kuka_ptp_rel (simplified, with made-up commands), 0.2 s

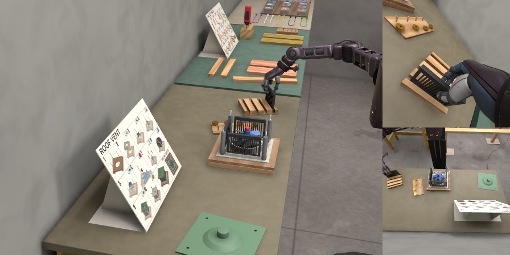R joints 84 73 -94 69 111 -47 -33, 530 -449 93, 0 0 -100, 93 36 0, 21, tips 13 22 105, 20 56 106, 6 56 105, -8 34 56, -17 33 50. Torso joints 672. Base. Camera 383 1829 951, 21 -88 -43, -97 -24 2

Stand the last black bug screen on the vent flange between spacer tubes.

PTP_REL {A1 0.00, A2 -0.27, A3 0.02, A4 -0.20, A5 -0.05, A6 0.00, A7 0.10}
GRIP(21.4)
